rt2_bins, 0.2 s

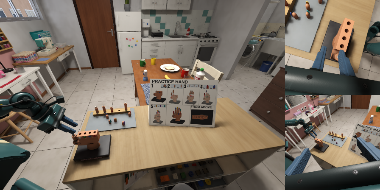R 298 -150 516, 42 84 -35, 90 -43 3, 110. L 317 435 159, 27 -44 -86, -84 -54 0, 29. Base. Camera 111 27 585, 77 25 -59, 31 -95 0

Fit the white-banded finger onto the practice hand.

0 128 128 128 128 128 128 0 166 139 133 128 128 177 188 128 128 128
